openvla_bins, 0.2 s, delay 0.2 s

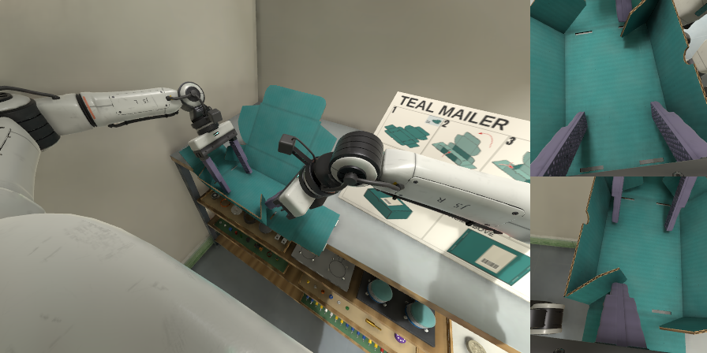R 16 70 461, -43 36 83, 59 -58 56, 0. L -87 8 559, 41 82 41, -59 58 -56, 90. Base. Head 28 46. Camera 1225, 0 -70 -72

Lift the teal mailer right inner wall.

139 142 113 128 128 128 0 128 128 128 128 128 128 180 128 128 128 128 128
